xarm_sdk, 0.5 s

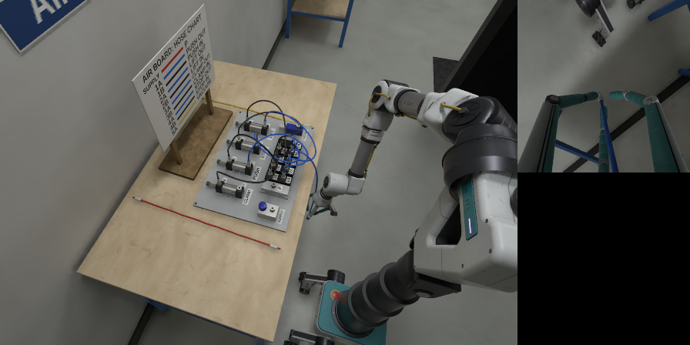R 295 -328 590, 19 0 -98, 95 27 18, 26, tips 0 -19 199, 17 9 200, -17 10 200. Base. Camera 330 331 1841, 18 -53 -83, -95 -31 -1
arm.set_servo_cartesian([295.0, -327.6, 589.8, 169.3, 2.7, 105.2])
arm.set_gripper_position(126)
arm.move_thumb(0.0, -19.4, 199.4)
arm.move_index(16.8, 9.5, 199.6)
arm.move_middle(-16.7, 9.6, 199.5)
base.move(0.0, 0.0, 0.0)

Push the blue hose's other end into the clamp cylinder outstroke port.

arm.set_servo_cartesian([295.0, -329.5, 588.5, 169.3, 2.7, 105.2])
arm.set_gripper_position(94)
arm.move_thumb(0.0, -18.2, 199.1)
arm.move_index(14.7, 7.7, 199.3)
arm.move_middle(-15.1, 8.8, 200.2)
